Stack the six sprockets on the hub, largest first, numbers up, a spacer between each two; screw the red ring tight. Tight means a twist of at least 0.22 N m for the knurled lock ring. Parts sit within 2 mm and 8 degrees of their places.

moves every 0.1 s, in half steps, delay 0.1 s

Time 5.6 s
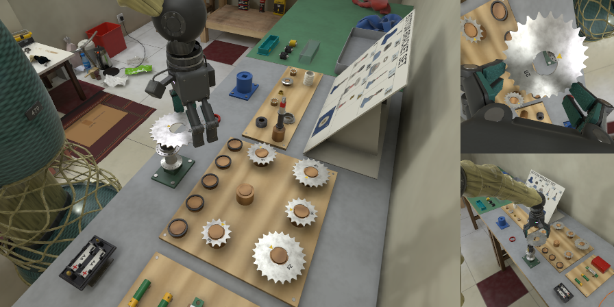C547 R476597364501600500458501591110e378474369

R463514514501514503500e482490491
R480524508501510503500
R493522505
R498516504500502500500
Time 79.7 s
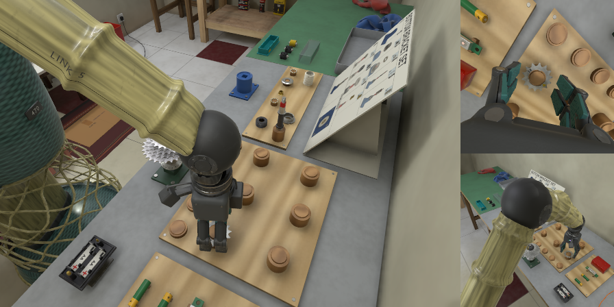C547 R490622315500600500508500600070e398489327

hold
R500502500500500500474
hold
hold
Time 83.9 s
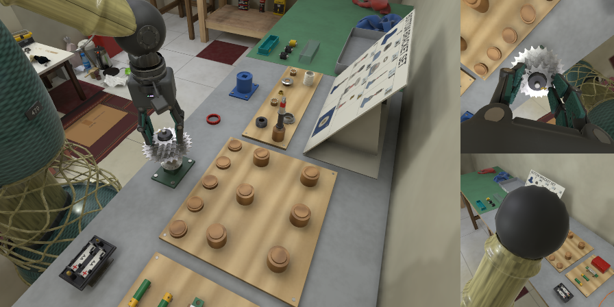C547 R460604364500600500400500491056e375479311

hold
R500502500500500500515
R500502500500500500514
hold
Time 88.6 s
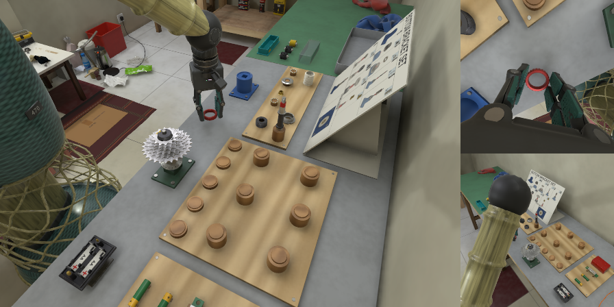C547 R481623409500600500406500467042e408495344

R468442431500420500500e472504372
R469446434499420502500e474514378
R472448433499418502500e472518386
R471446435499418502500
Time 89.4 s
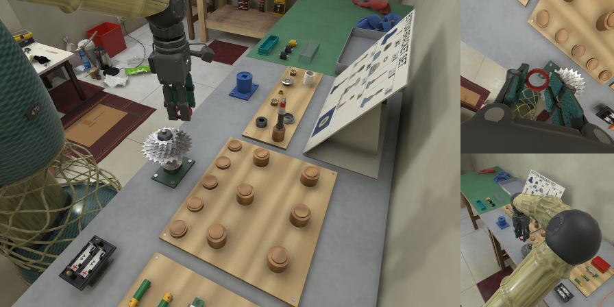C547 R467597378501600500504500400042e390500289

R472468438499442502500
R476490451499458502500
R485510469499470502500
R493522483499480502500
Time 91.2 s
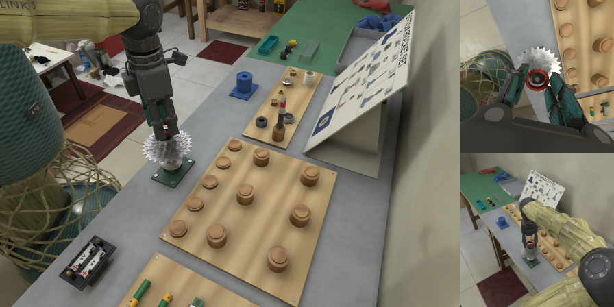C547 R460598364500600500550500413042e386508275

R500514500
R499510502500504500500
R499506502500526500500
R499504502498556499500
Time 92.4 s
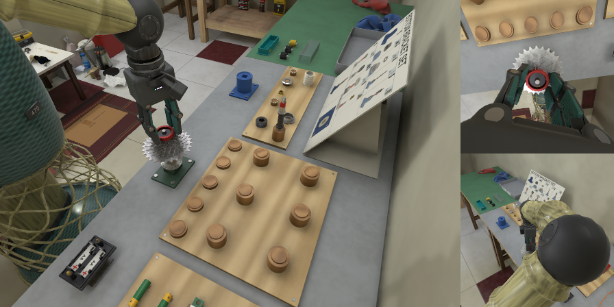C547 R460601364500600501416500446042e379489294

R500502500497610501500
R500502500497610501500e478452593
R499502502497612501500
R499502502496612503500
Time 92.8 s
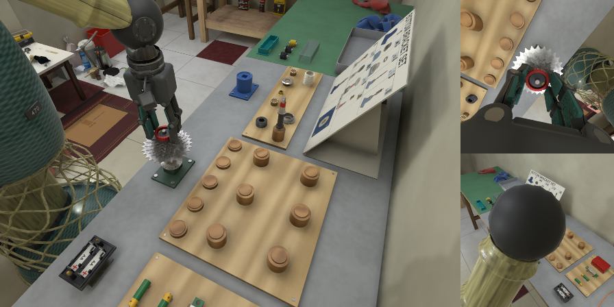C547 R460601364500600501404500526042e373478311

R499502502496610503500
R499502502497610501500
R499502502499612502500
R499502502499612502500
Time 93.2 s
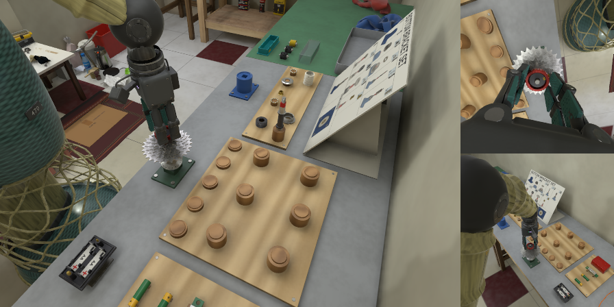C547 R460601364500600501465500594042e368469340

R499502502497610501500
R498502504497610501500
R498502504499610502500
R498502504499610502500
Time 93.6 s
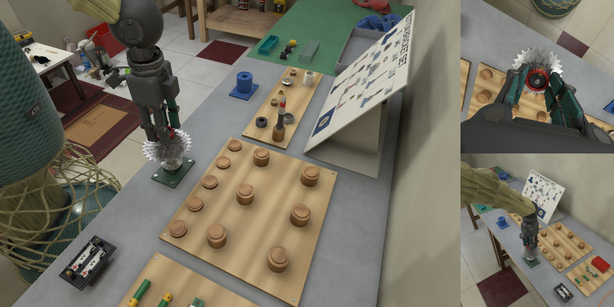C547 R460601364501600500536499593042e366468359

R498502504496604503500
R498502504497594501500e500516577
R500502504499590502500e503508529
R500502504499590502500e505504507
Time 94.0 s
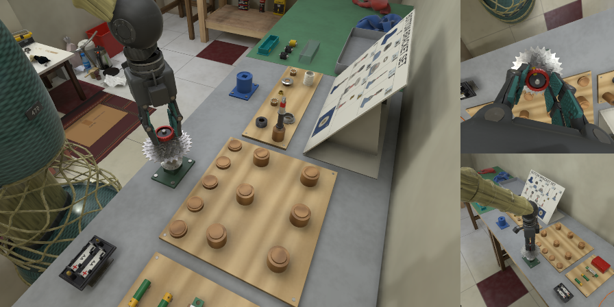C547 R460601364501600500591499542042e365471380

R500502504499588502500e504500493
R500502504499576502500e505496478
R500502504502558501500e504496471
R500502504502530501500
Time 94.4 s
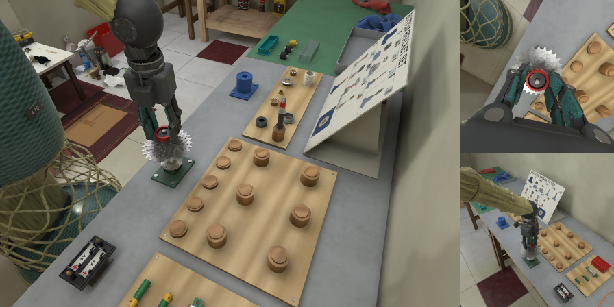C547 R460601364500600499598499478042e365470378

R500502504502508501500
hold
hold
R500502504502494501516e506496476
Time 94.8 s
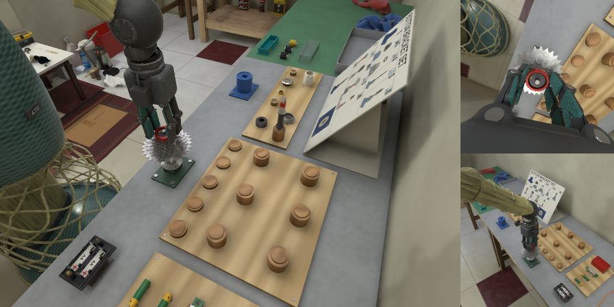C547 R460601364500600499596499474042e365470378

R500502504502486501500e507492452
R501502503502464501500e507490427
R500500500502444501500
R500498500500424500500e506496411
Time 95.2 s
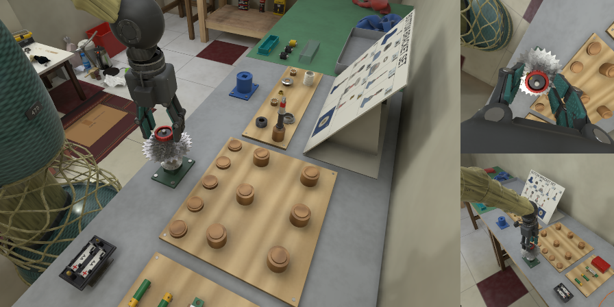C547 R460601364500600500600500498058e366469365

R500498500500404500500
R500500500502394501500
R498500499502392501500
R500500500501392498500
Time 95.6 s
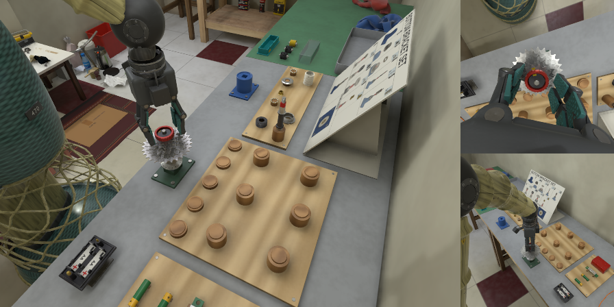C547 R460601364499600500574501568058e368469343

R500498500501394498500e516520391
R498500499502394501500
R500500500502392501500
R499500502500394500500
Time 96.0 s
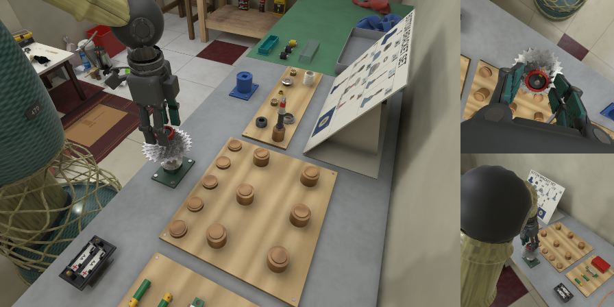C547 R460601364500600500512500599058e371473325

R499498502500392500500e522546403
R500500500502394501500
R501502498503394499500
R499500502503392499500
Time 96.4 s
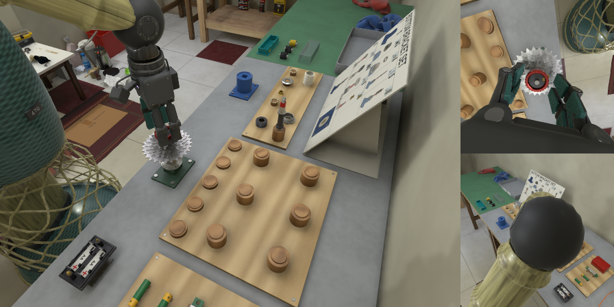C547 R460601364500600500436500577058e375482304

R498498504500392500500e527556424
R500500500500392500500
R501502498502392501500
R499500502502392501500e524556445
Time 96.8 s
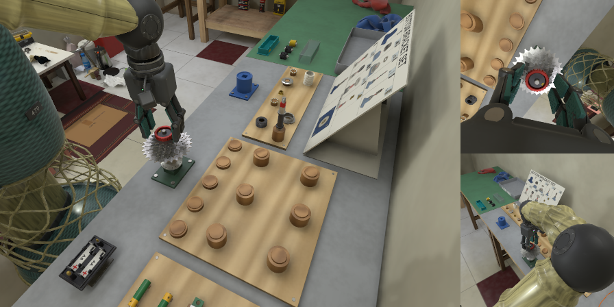C547 R460601364500600500400500506058e380494288

R499500502500394500500
R500500500500394500500e521554455
R500500500500394500500
R500500500502392501500
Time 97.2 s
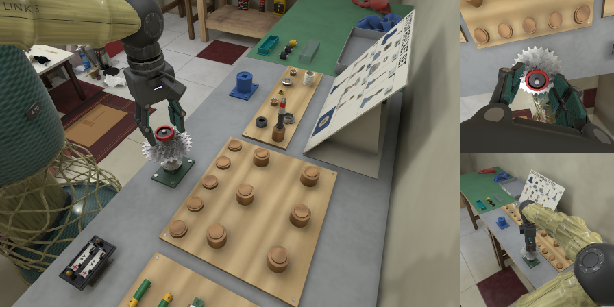C547 R460601364500600499434499425058e386508275

R499500502502392501500e518550466
R499500502503392499500
R500502500501394498500
R500500500500414500500e515536481
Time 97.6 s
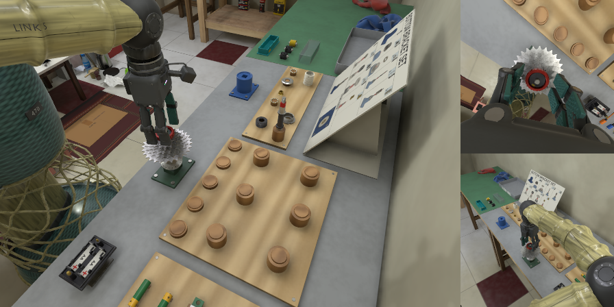C547 R460601364500600500500500400058e389516270

R499500502500440500471
R500500500500468500500
R500500500500496500500
R500498500500530500500
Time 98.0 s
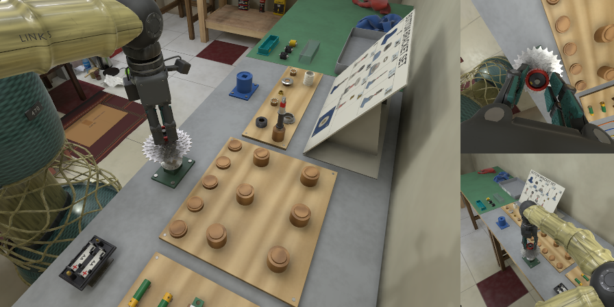C547 R460601364500600500537500407042e391522267

R500500500500560500500e492478511
R500500500499586502500
R500500500499602502500e485460524
R500500500498610499500
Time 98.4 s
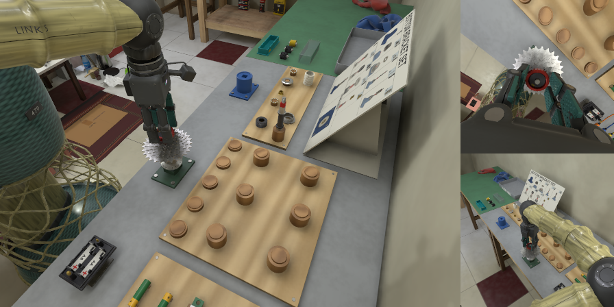C547 R460601364499600500489500401042e390517270

R500500500498612499500e481452531
R500500500497612501500
R500500500497614501500
R500500500497616501500e479442548
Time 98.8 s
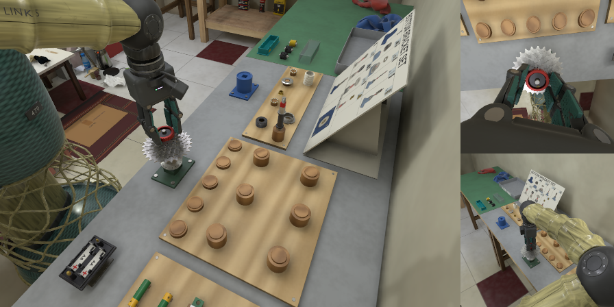C547 R460601364500600501418500442042e386507276

R498500499497616501500
R498500499497616501500
R498500499497616501500e476442567
R498500499497614501500
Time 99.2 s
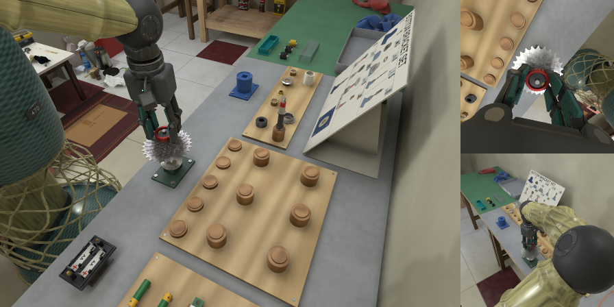C547 R460601364500600500403500525042e381494287

R498500499499616502500
R498500499498616504500
R497500501496616503500e478446594
R497500501497614501500
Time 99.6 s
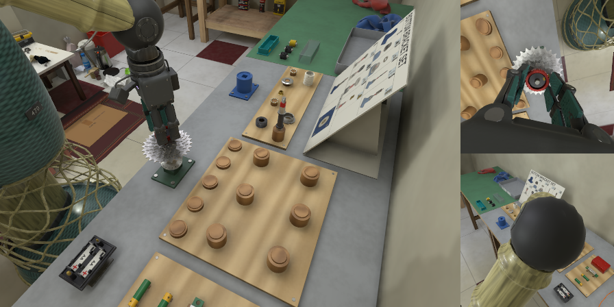C547 R460601364500600501457499590041e375482304

R497500501497614501500
R497500501497616501500
R497500501496616503500e480466616
R497500501496616503500
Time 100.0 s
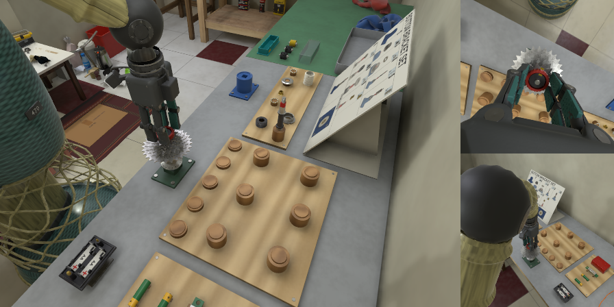C547 R460601364500600501541499591041e370473325

R499500502496616503500
R499502502496614503500
R499502502496616503500e489496625
R499500502496604503500
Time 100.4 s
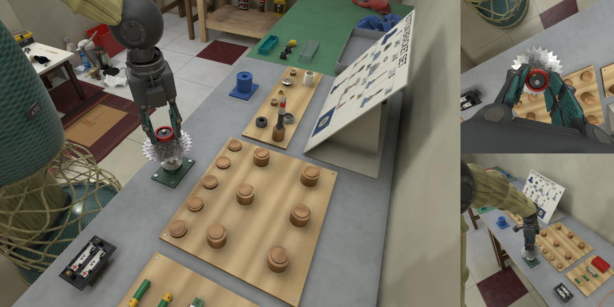C547 R460601364500600501596499527041e367468350

R499500502496582503500
R499500502497554501500
hold
R499500502499504502500
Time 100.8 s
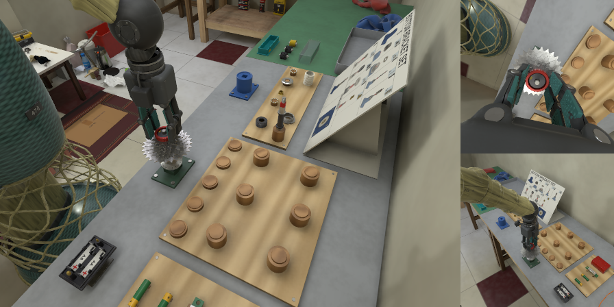C547 R460601364500600500597500474041e365469370

hold
hold
R499500502500494500517
R499500502500486500500
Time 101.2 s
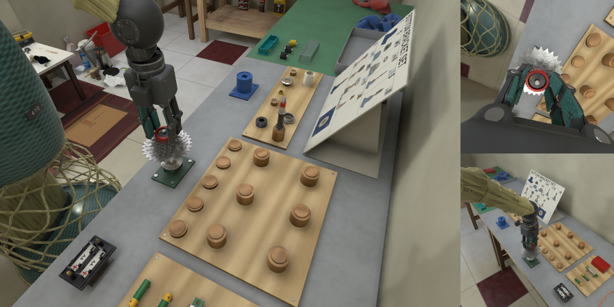C547 R460601364500600500597500474041e365469370

R499500502502462501500
R500500500502434501500e508494425
R499502497500412500500
R501500498500400500500e510500395
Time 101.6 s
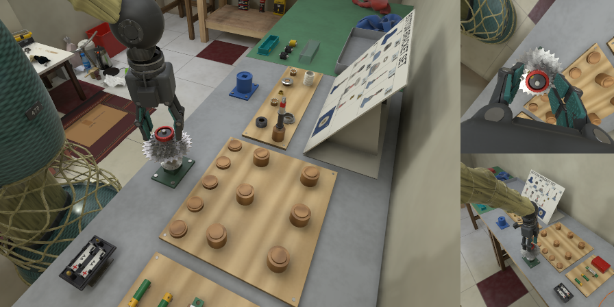C547 R460601364500600500598500519059e367468357

R501498503500394500500
R500500500503392499500
R498500499502392501500
R500498500500394500500e518526392
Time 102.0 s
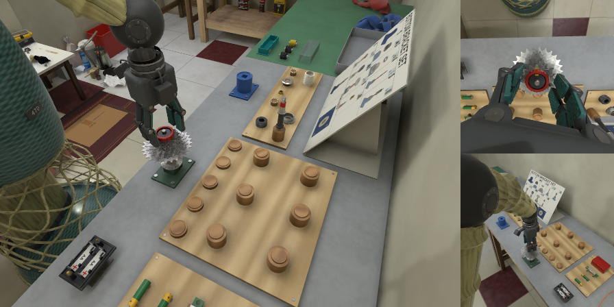C547 R460601364500600500562500579059e368470339

R501500503501394498500
R500500500502394501500
R498500499502392501500
R500500500500392500500e523546404
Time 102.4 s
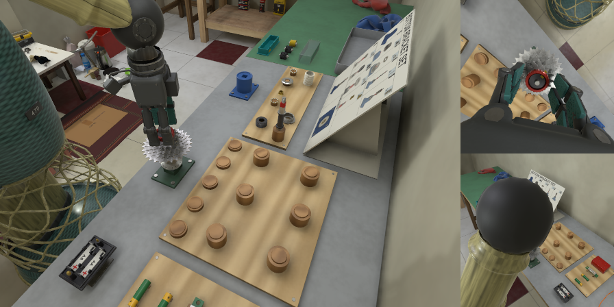C547 R460601364500600500475500597059e374478311

R500500500501394498500
R500500500502394501500
R499500502502394501500
R501500503500392500500e526558430
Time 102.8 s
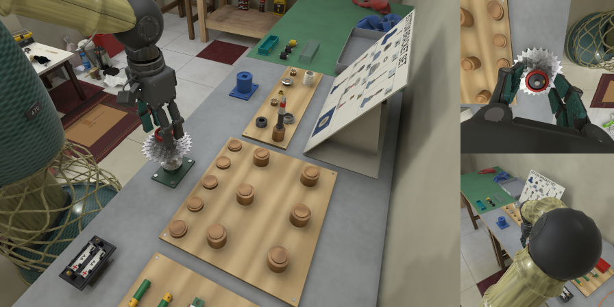C547 R460601364500600500418500557059e377487297

R500500500500392500500
R500500500502394501500
R499500502502394501500e523556447
R499500502500394500500
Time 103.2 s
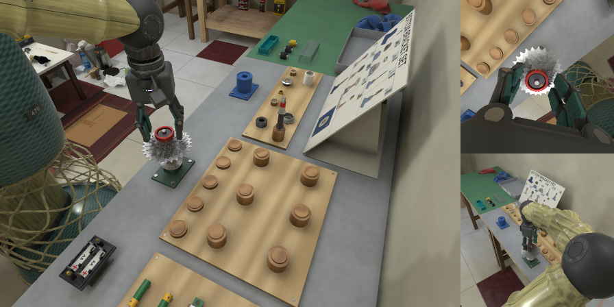C547 R460601364500600500404499470059e384502281

R500502500501392498500
R499502502502392501500e520552461
R499500502502392501500
R500500500500392500500e519550469
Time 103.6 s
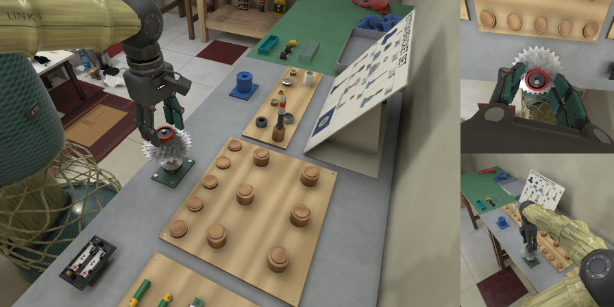C547 R460601364500600500447500415059e387510274

R500500500500392500500
R499500502502398501500
R500500500502420501500e512532481
R500500500500448500471
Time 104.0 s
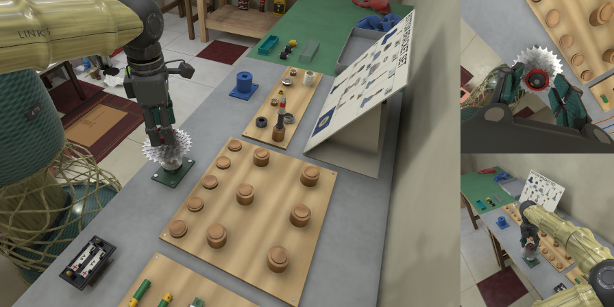C547 R460601364499600500527500404059e391521268

hold
R499500502500506500500
R500500500500540500500
R500500500500568500500e491476513
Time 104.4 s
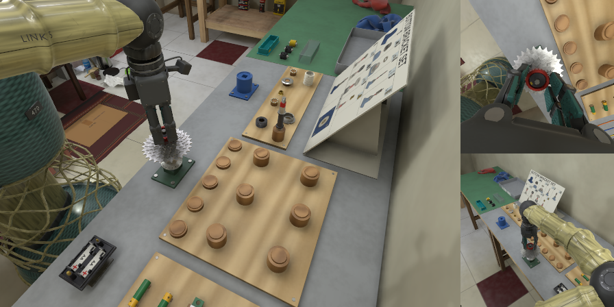C547 R460601364500600500531500405042e391522267

R500500500500592500500
R500500500500606500500e483460523
R500500500497610501500
R500500500497610501500e483452532
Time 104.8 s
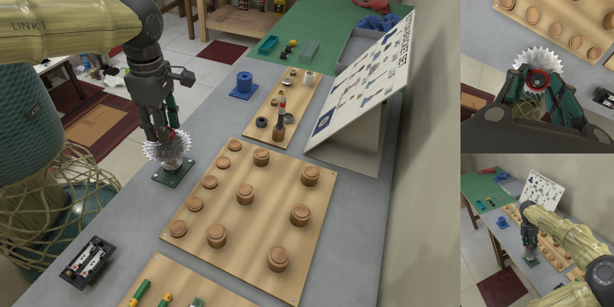C547 R460601364500600501462501407042e389515271

R500502500497610501500
R498502499497610501500
R498502499497612501500e480444546
R498502499496614503500
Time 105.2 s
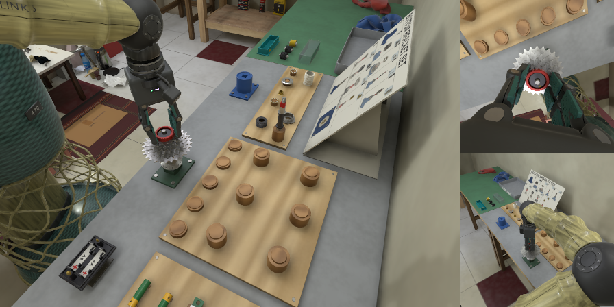C547 R460601364501600501403501475042e383501280

R498502499498616504500
R498502499498616504500e476442567
R498502499496616503500
R498502499496616503500e476442580
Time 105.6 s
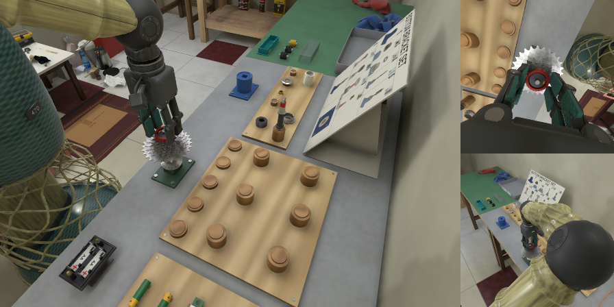C547 R460601364500600501413500549042e379492290

R498502499497616501500
R497502501497616501500
R497502501496616503500e477448601
R497502501496616503500
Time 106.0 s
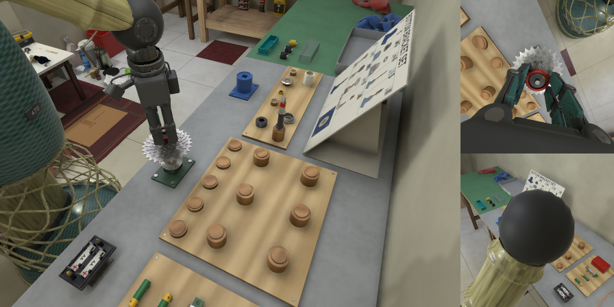C547 R460601364500600501481499598042e374480308

R497502501497614501500
R497502501497614501500e479466618
R497502501496616503500
R497502501496616503500e485480623
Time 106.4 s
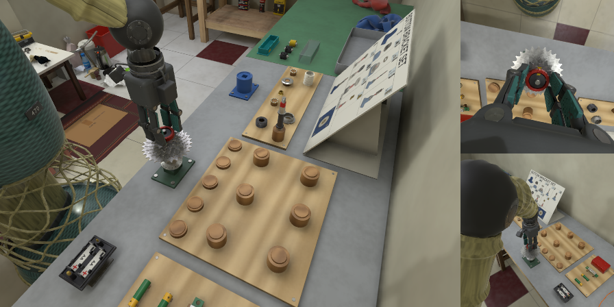C547 R460601364500600501563499578042e369471330

R499502502496616503500
R499502502496614503500
R499502502496598503500e494500610
R499502502496578503500
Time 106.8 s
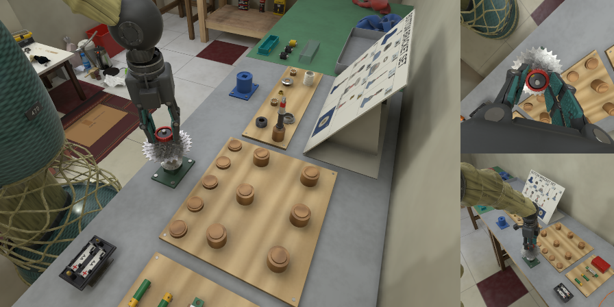C547 R460601364500600501600500504042e366468355

R499502502499548502500
R499502502499518502500
hold
hold
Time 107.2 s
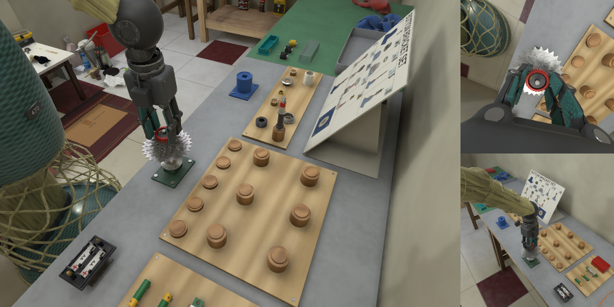C547 R460601364500600500597500474042e366469368

R499502502499494502516
R499502502499486502500
R499502502500462500500
R500500500500436500500
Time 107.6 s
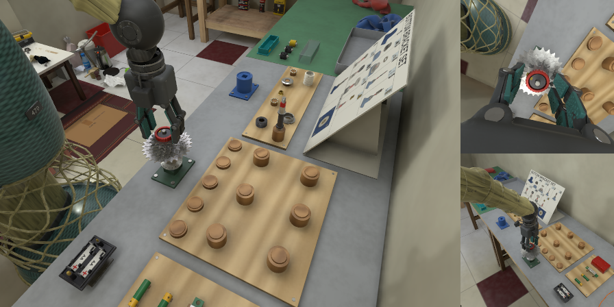C547 R460601364500600500598500482058e366469367

R501498498502412501500e508498403
R500498500502398501500
R500500500503392499500
R500500500501392498500e517514387
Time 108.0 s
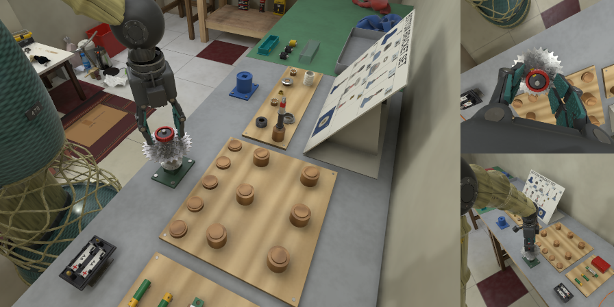C547 R460601364500600500582500557058e368469343

R500498500500394500500
R500500500500392500500
R500500500502394501500
R499500502502392501500e522542394
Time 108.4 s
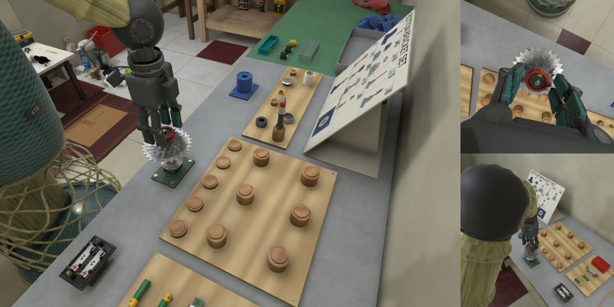C547 R460601364500600500516500599058e372474321

R500500500503392499500
R500500500501394498500
R499500502500394500500e525550414
R499500502500392500500
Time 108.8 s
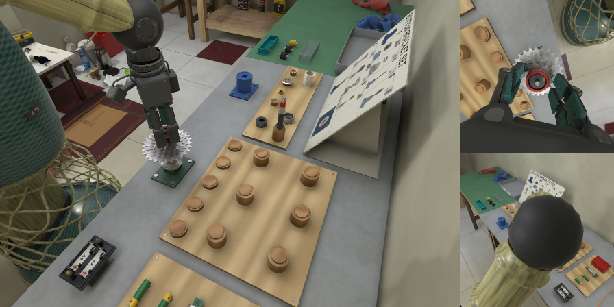C547 R460601364500600500447500585058e375482305

R501502498502392501500
R500500500502394501500e525556432
R499500502500394500500
R500500500500392500500e524556445
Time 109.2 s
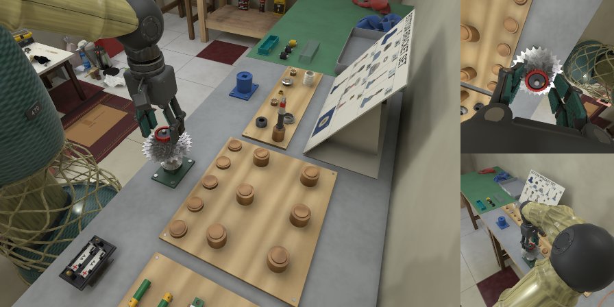C547 R460601364500600500402500520058e380494288

R500500500500394500500
R500500500502394501500
R499500502502392501500e521556457
R499500502500392500500
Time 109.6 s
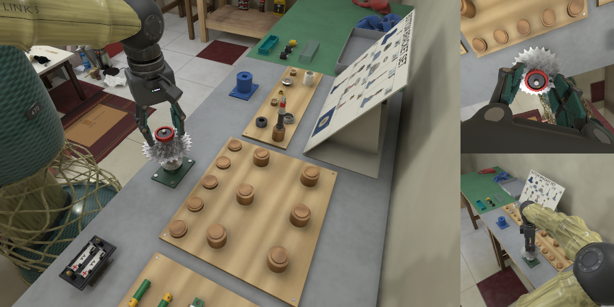C547 R460601364500600500418500443058e385505278

R500502500500392500500
R499500502502392501500e519550469
R499500502502392501500
R500502500502398501500
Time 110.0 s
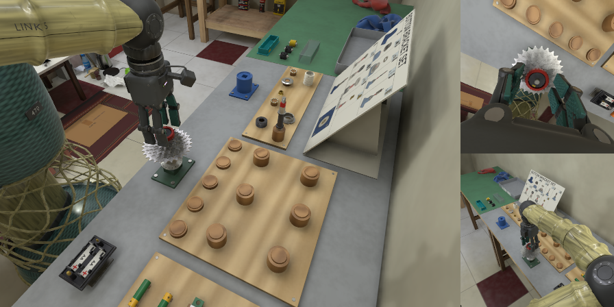C547 R460601364500600500486500401058e389516271

R499500502500420500500e512534481
R499500502501446498471
hold
R500500500500506500500
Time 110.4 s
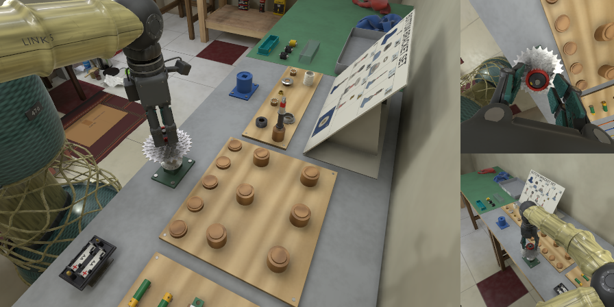C547 R460601364500600500537500407048e392523267

R500498500499540502500
R500498500499570502500
R500498500498592499500e488464519
R500498500498604499500
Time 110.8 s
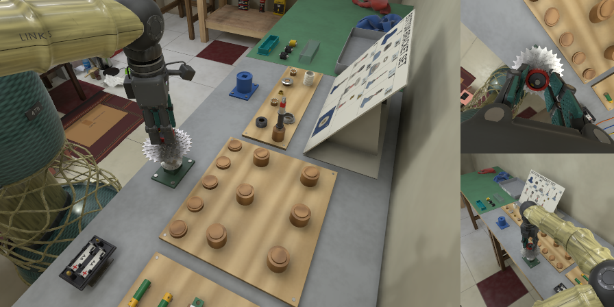C547 R460601364499600500502500400042e391520268

R500500500497610501500
R500500500497610501500e481452531
R501500498497610501500
R501500498497610501500
